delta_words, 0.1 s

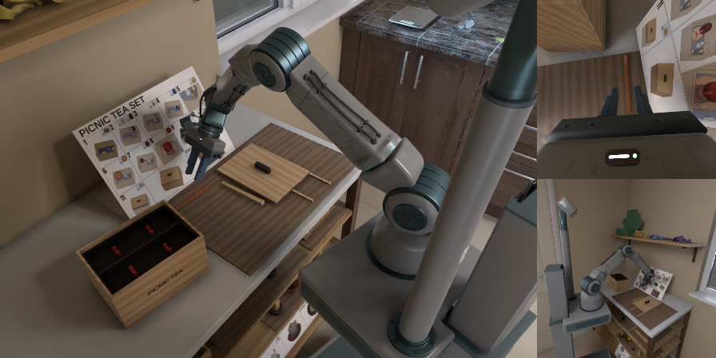R -236 798 892, -39 83 -39, -73 -3 68, 28. Base. Camera 892, -2 68 73, 100 3 0

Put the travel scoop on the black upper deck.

R down 21 away 1 tipaway 0 B500500500
